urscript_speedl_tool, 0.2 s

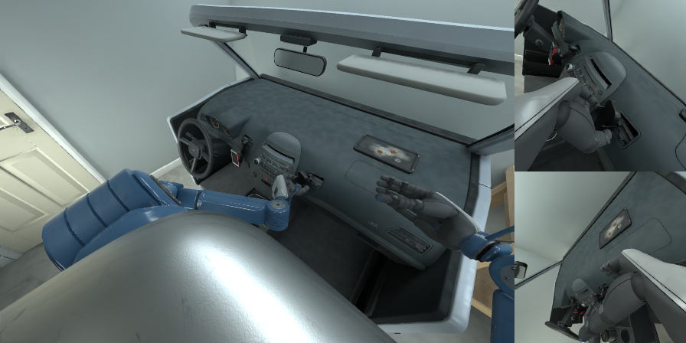R 382 414 314, -78 11 62, 61 39 69, 136, tips 21 -15 175, 30 148 177, 6 149 178, -18 150 173, -40 147 146. L 205 635 510, 79 43 43, 52 -11 -85, 32, tips 21 -35 176, 21 -114 179, 9 -62 97, -14 -57 86, -30 -57 78. Camera 1635, 0 73 68, 100 0 0

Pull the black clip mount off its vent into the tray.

speedl(in_tool([0.000, 0.000, 0.000, 0.00, 0.00, 0.00]), a=5) # right
rq_move(0) # right
set_thumb([0.000, 0.000, 0.000]) # right
set_index([0.000, 0.000, 0.000]) # right
set_middle([0.000, 0.000, 0.000]) # right
set_ring([0.000, 0.000, 0.000]) # right
set_little([0.000, 0.000, 0.000]) # right
speedl(in_tool([0.000, 0.000, 0.000, 0.00, 0.00, 0.00]), a=5) # left
rq_move(223) # left
set_thumb([0.003, -0.005, -0.005]) # left
set_index([0.000, 0.000, 0.000]) # left
set_middle([0.000, 0.000, -0.015]) # left
set_ring([0.000, -0.003, -0.013]) # left
set_little([-0.003, -0.005, -0.014]) # left
